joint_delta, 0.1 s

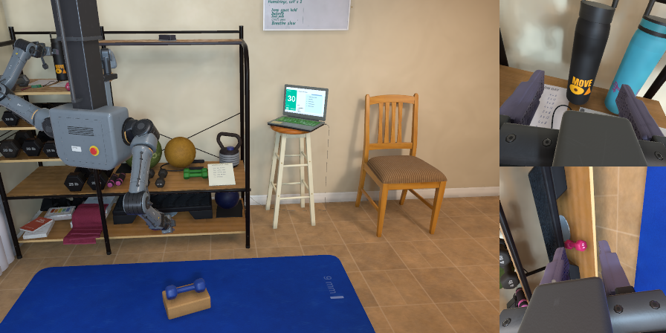R joints -51 12 -6 103 -1 5 83, 234 -226 359, 82 18 -55, -49 -28 -82, 41. L joints 6 109 44 88 -66 -19 111, 494 639 1253, 89 44 -14, 44 -90 0, 94. Torso joints 193. Base. Camera -1465 -1176 1462, 89 26 -37, 28 -96 0

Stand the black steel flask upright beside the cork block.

R495502502501500503501500 L504497500505494498502500 B511507498
